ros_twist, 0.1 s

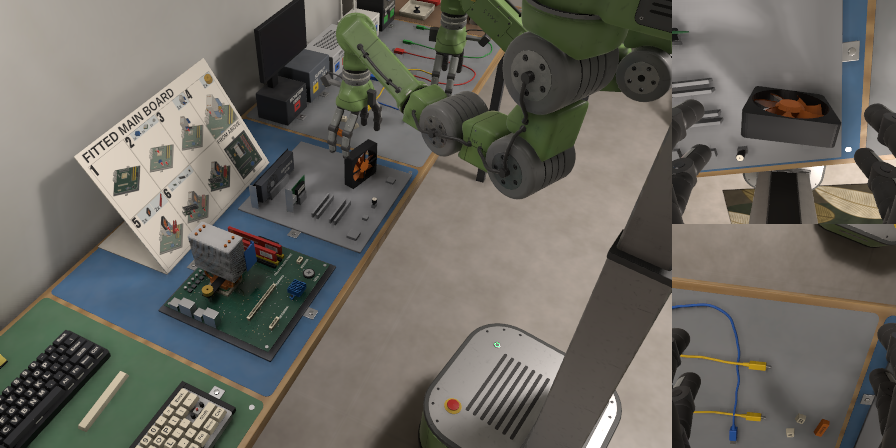R 479 -237 159, 0 0 -100, -34 94 0, 126, tips 18 -74 147, 18 74 147, -18 74 147, -18 -74 147. L 543 53 127, 1 0 -100, 6 -100 0, 112, tips 18 64 147, 18 -64 146, -18 -64 147, -18 63 147. Base. Camera -148 957 930, 46 -56 -69, -78 -63 -2

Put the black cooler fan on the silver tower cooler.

right_twist: {linear: {x: 0.000, y: 0.000, z: 0.000}, angular: {x: 0.00, y: 0.00, z: 0.00}}
right_gripper: {position: 0.126}
right_thumb: {thumb_x: 0.000, thumb_y: 0.000, thumb_z: 0.000}
right_index: {index_x: 0.000, index_y: 0.000, index_z: 0.000}
right_middle: {middle_x: 0.000, middle_y: 0.000, middle_z: 0.000}
right_ring: {ring_x: 0.000, ring_y: 0.000, ring_z: 0.000}
left_twist: {linear: {x: 0.010, y: -0.026, z: -0.015}, angular: {x: 0.02, y: 0.02, z: -0.31}}
left_gripper: {position: 0.112}
left_thumb: {thumb_x: 0.000, thumb_y: 0.000, thumb_z: 0.000}
left_index: {index_x: 0.000, index_y: 0.000, index_z: 0.000}
left_middle: {middle_x: 0.000, middle_y: 0.000, middle_z: 0.000}
left_ring: {ring_x: 0.000, ring_y: 0.000, ring_z: 0.000}
cmd_vel: {linear: {x: 0.000, y: 0.000}, angular: {z: 0.00}}
